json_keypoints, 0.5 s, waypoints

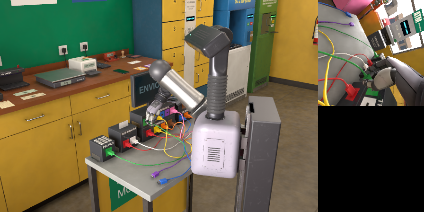R 372 -371 969, 20 -8 -98, 45 89 2, 11, tips 11 25 105, 20 46 105, 5 51 104, -8 37 47. Base. Camera 20 1026 1617, 20 -91 -36, -98 -22 -1
{"arm": {"points": [347.9, -361.1, 1085.7, 365.4, -384.8, 968.4, 379.3, -357.3, 968.9], "thumb": [10.7, 24.8, 104.6], "index": [20.1, 46.0, 105.1], "middle": [4.7, 50.5, 104.5], "ring": [-8.3, 36.6, 46.8]}, "base": [0.0, 0.0, 0.000]}

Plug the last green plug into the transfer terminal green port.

{"arm": {"points": [360.5, -358.9, 1085.2, 373.8, -383.8, 968.2, 383.4, -366.2, 967.3], "thumb": [12.3, 38.8, 100.6], "index": [18.7, 40.9, 103.0], "middle": [4.6, 43.0, 100.9], "ring": [-8.3, 36.7, 46.8]}}
